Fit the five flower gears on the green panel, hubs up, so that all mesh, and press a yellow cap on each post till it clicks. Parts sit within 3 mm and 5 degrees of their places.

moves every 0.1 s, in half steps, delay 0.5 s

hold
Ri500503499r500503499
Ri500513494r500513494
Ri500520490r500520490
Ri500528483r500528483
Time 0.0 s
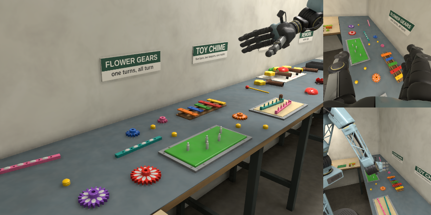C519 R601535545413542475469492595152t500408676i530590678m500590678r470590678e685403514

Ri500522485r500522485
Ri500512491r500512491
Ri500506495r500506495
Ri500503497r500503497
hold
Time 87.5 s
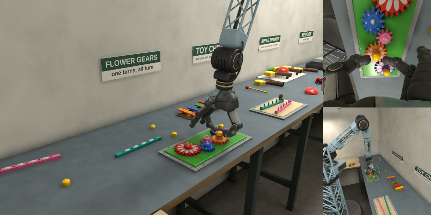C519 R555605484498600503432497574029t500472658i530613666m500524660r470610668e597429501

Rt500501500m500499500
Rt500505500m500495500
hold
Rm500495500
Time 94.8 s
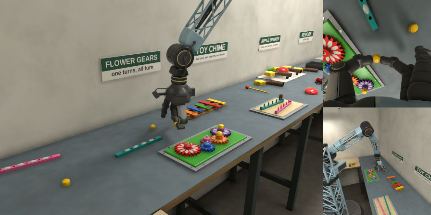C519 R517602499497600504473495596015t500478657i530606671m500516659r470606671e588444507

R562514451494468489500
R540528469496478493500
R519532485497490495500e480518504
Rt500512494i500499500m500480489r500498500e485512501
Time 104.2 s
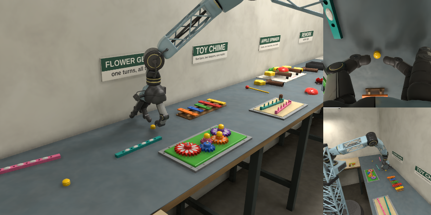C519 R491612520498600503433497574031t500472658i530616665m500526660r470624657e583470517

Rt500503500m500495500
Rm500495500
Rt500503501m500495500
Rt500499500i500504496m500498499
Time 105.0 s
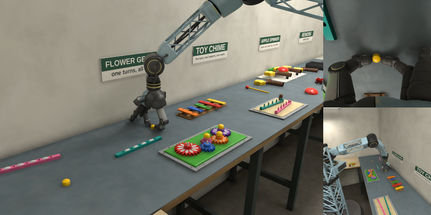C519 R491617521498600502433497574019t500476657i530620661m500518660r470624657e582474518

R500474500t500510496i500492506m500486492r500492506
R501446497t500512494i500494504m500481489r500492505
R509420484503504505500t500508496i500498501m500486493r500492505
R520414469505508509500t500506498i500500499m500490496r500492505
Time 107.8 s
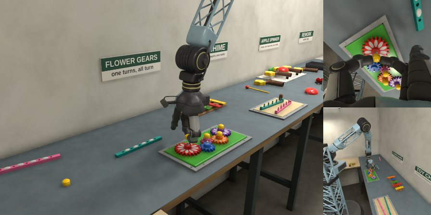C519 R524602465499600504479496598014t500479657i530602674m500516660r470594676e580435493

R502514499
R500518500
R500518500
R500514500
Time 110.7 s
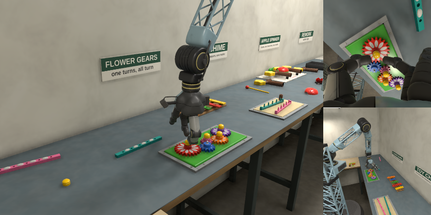C519 R524602465499600504478496598027t500474658i530622660m500524660r470624658e580435494

Rt500503500m500495500
Rt500504500m500495500
Rt500504500m500495500
Rt500504500m500495500
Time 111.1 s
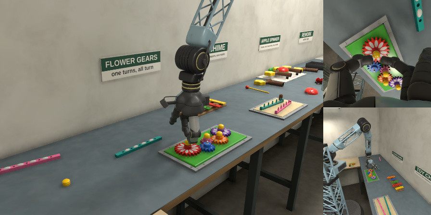C519 R524602465499600504478496598017t500478658i530622660m500518660r470625657e580435494

Rt500505500m500495500
Rt500505500
R500502500t500505499
R500508500t500505499
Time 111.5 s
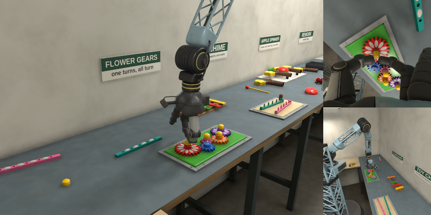C519 R524602465499600504478496598006t500482658i530622660m500511660r470625657e580435494

R500514500t500501499m500498499r500499501
R500518500t500501498i500500499m500496498r500495505
R500520500t500501499i500498502r500493506
R500526500t500506497i500498502m500489494r500493506
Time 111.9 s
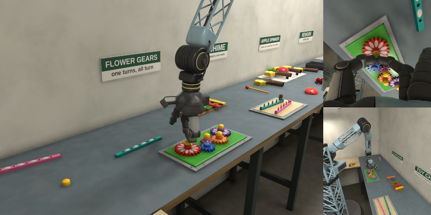C519 R524602465499600504478496598000t500486659i530622660m500507660r470625657e580435494

R500526500t500511495i500498502m500482490r500494505
Rt500512494i500495504m500479488r500492506
Rt500512495i500493505m500479489r500492506
Ri500494505r500493505
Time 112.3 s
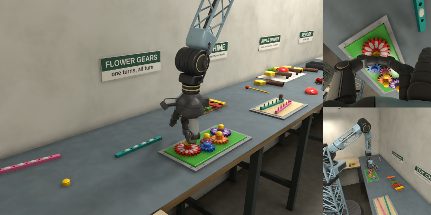C519 R524604465499600504478496598000t500488656i530619662m500507659r470621660e578437494

Ri500495503r500493504
R499518503t500511496i500496503m500481490
R499508503t500504499i500503498m500490495r500502498
R499496503t500491504i500514489m500508502r500513491
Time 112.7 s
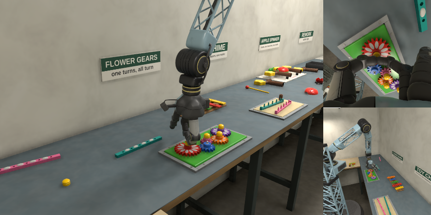C519 R524605465499600504478496598000t500489654i530615665m500506656r470614666e578437494

R496474500500500500500t500483504i500512491m500520504r500516489
R487458493500500504500t500483503m500521503r500514489
R456462476505500513500i500506495r500508493
R423482457507500521500t500502500i500505496m500499500
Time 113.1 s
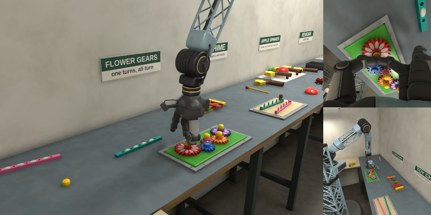C519 R524605465499600504478496598000t500489654i530606671m500506656r470605671e578437494

R398496446508500528500t500502500i500505496m500498500
R398496446506500533500t500499500i500505496m500501500
R405496449506500533500i500505496m500503500e453502441
R411498452505498531500e466524482
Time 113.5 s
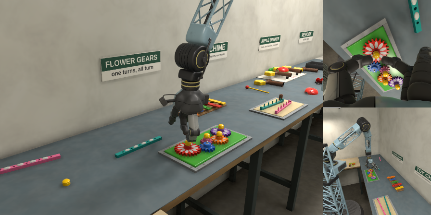C519 R523599464497600504478496598026t500475658i530617663m500524660r470622659e580434493

R409502453502498524500e470540507
R402500453498500517500i500502498e462542497
R395500447497500511500e455540479
R392502447497500506500e452538469
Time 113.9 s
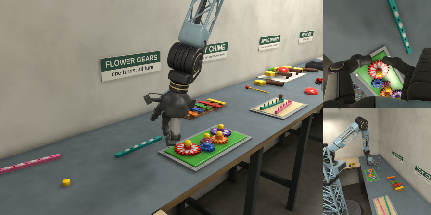C519 R503598454478597508480487597027t500474657i530622660m500524660r470625657e571431480

R393504448496498500500e455556488
R394502450497498495500e458572507
R399502454497500486500e456582507
R403502454496500480500e451588497
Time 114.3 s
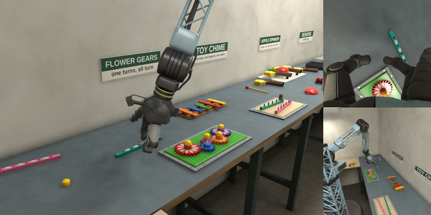C519 R484598445465593509482484597031t500472657i530623659m500526660r470625657e563437476

R407502454496500475500
R414504458496500475500
R418504462497500477500
R426512463498500479500
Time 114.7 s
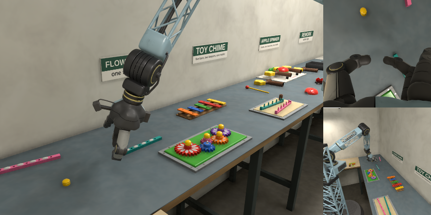C519 R461598433468595507481487597031t500472658i530623659m500526660r470625657e552452474

R432528466499500478500
R441544470501500481500
R461550482501500488500
R483548493
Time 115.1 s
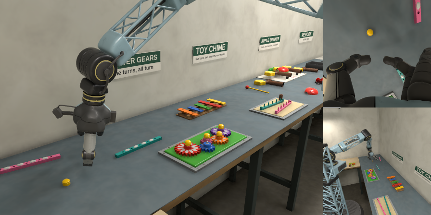C519 R445599426484599504479493598031t500472658i530623659m500526660r470625657e544466471

R496530502
R500514500
hold
hold
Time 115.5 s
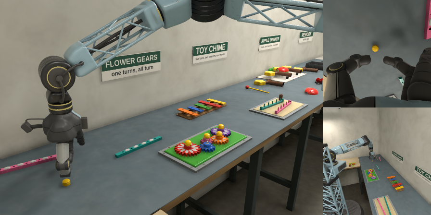C519 R433605419499600503478497598031t500472658i530623659m500526660r470625657e533486458

hold
R502506499
R503512496
R503524496
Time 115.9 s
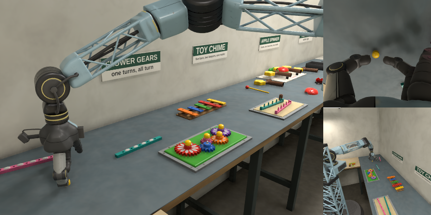C519 R432611419499600503478497598031t500472658i530623659m500526660r470625657e531494454

R502532499t500502500i500502498m500499500
R502528499t500505500m500495500
R500516500
Rt500504500m500495500
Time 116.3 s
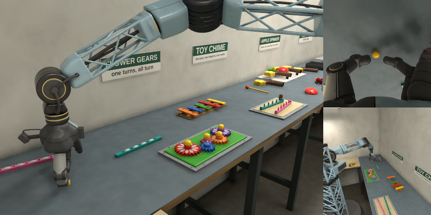C519 R432612419499600503478497598031t500472658i530623659m500526660r470625657e531494454

Rm500495500
R500502500t500503500m500495500
Rm500495500
Rt500499500m500499499
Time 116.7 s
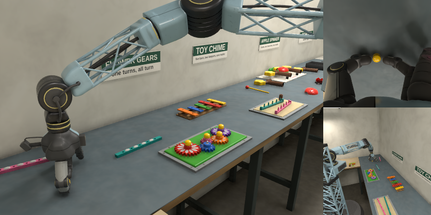C519 R432617418499600503478497598026t500474657i530622660m500523660r470625657e530497454

Rt500501499i500501499m500497498r500496503
Rt500503498i500496503m500494496r500493506
Ri500493506r500492506
Rt500505499i500492506m500493498r500492506
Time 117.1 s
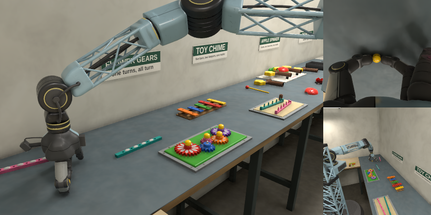C519 R432617418499600503478497598018t500477658i530622660m500518660r470625657e530497454

R501486502t500508497i500496503m500488495r500492506
R500460500t500512494i500496503m500481490r500492505
R511430503499498503500t500513493i500495504m500480488r500492505
R529412512500496509500t500514493m500479488r500492505
R549420524501494515500r500492504
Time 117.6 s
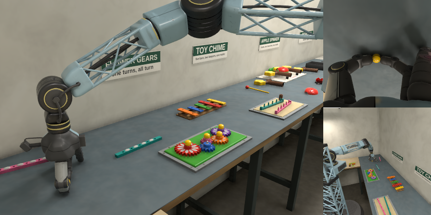C519 R432617418499600503479497598017t500477657i530615665m500517659r470616663e530497454

R564444531501492520500r500492504e555384568
R573470531502490521500r500493504
R581482534502490524500
R590488536502488526500i500501499r500495503
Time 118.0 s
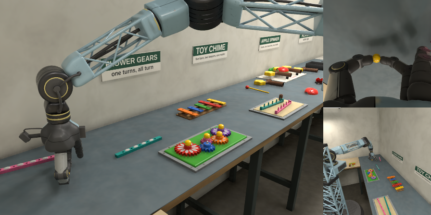C519 R433608418498600503478496597015t500478657i530611668m500516659r470608669e531492456

R594492540504488525500
R591496540508488523500
R591498538508490519500e542414485
R595498538507488510500e540430490
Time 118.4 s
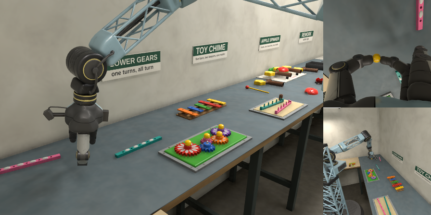C519 R446597424483598505473491596015t500479657i530607671m500517659r470599674e541469468

R601498544507488501500
R604498546507488496500
R605498548509488495500
R605498548509488495500e548468531
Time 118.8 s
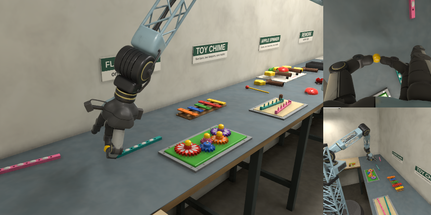C519 R463596432465593506468482593015t500479657i530604673m500517659r470595676e553449473

R605500548510488493500e547472534
R605500548509488491500
R604500546507486487500
R601502546503486480500
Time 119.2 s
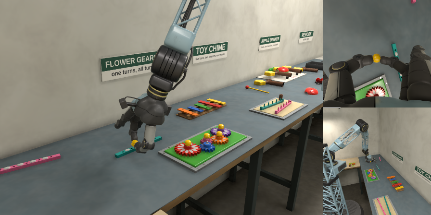C519 R486595442463592508459476588015t500479657i530603673m500517659r470595676e564435475

R597504546501488472500e517450455
R586504542498490471500e507456446
R577504534498490474500e505468459
R571504535497490477500e518486500
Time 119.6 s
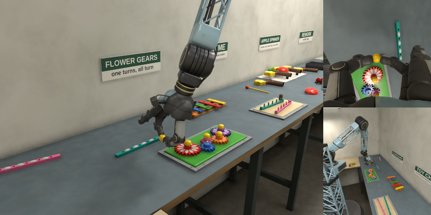C519 R505595450465593510452473583015t500479657i530603673m500517659r470595676e571431480

R573508534495490478500e533504544
R576512536494490476500
R560522527495492482500
R534532516496494488500
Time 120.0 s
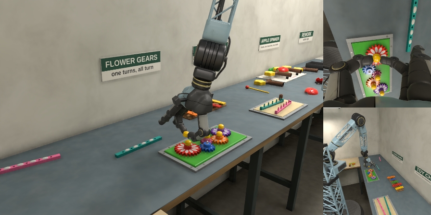C519 R524596459480598508441482579015t500479657i530603673m500517659r470595676e577422475

R512528505
R504514503
hold
hold
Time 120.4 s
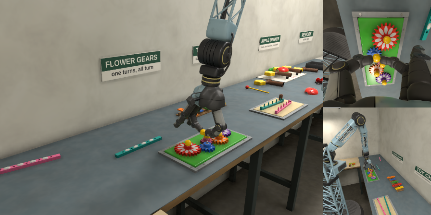C519 R539598466495600504434494575015t500479657i530603673m500517659r470595676e582421480

hold
R498506501
R496512502
R496516500
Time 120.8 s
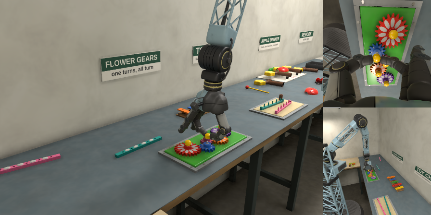C519 R542602467498600502432497573015t500479657i530603673m500517659r470595676e582425486

R497516499
R502514499
R502510499
R501506502
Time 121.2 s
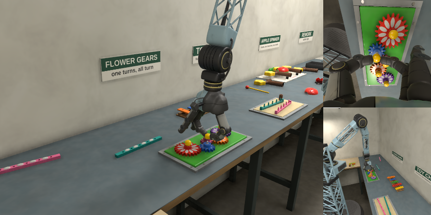C519 R542603467498600503432497573015t500479657i530603673m500517659r470595676e581426486

hold
hold
R500500500
R499494498
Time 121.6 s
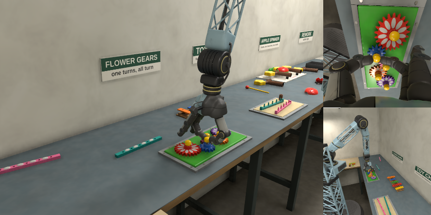C519 R541606467498600502432497573015t500479657i530603673m500517659r470595676e579428486

hold
R502500499
R503506501
R500508500
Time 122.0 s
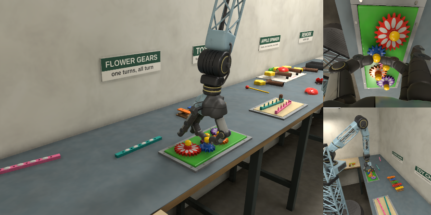C519 R541606467498600503432497573015t500479657i530603673m500517659r470595676e579428486

hold
hold
R500496500
R500488500
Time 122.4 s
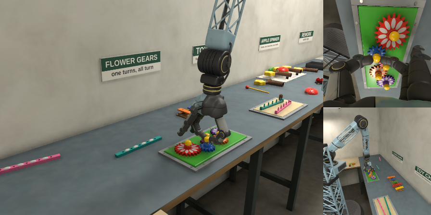C519 R541605467498600503432497573015t500479657i530603673m500517659r470595676e579428486

R500482500
R500480500
hold
hold
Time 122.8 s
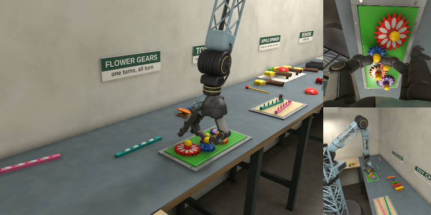C519 R541606467498600503432497574015t500479657i530603673m500517659r470595676e579428486

R500500500
hold
hold
R500506500
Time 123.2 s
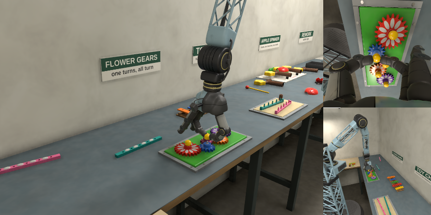C519 R541602467498600503432496574015t500479657i530603673m500517659r470595676e582426486

R501512502
R501516502
R501516502
R500514500
R500510500
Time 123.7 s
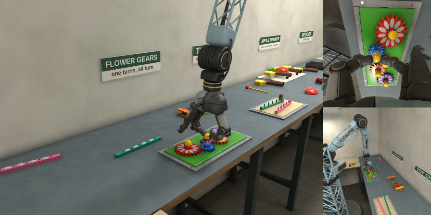C519 R541602467498600503432497574015t500479657i530603673m500517659r470595676e582426486

hold
R500504500
hold
hold
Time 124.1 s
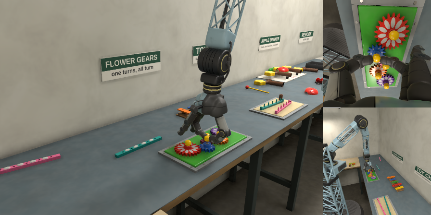C519 R541605468498600502432497574015t500479657i530603673m500517659r470595676e580428486

hold
Rt500507497i500502499m500488495
R500502500t500499500i500501500m500499500
R500504500m500501500
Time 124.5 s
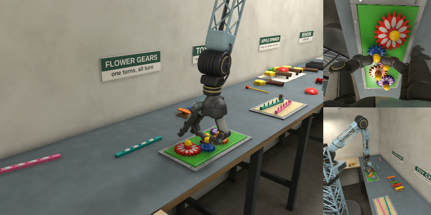C519 R541606468498600503432497574015t500479657i530603673m500517659r470595676e579429486

hold
Rt500499499i500499501m500500499
Rt500499500i500501499m500501500r500502499
R502498499t500495500i500503498m500506499r500505497
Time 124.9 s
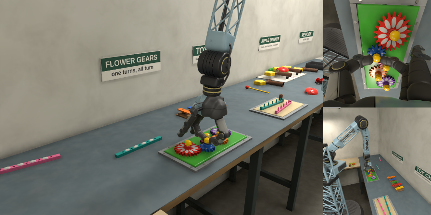C519 R541606468498600503432497574015t500478657i530604673m500517660r470595676e579429486

R500494500t500495500i500512492m500507499r500516491
R500488500i500514490m500505500r500517490
R500480500t500500501i500511492m500501501r500516490
R500478500i500506495r500513491
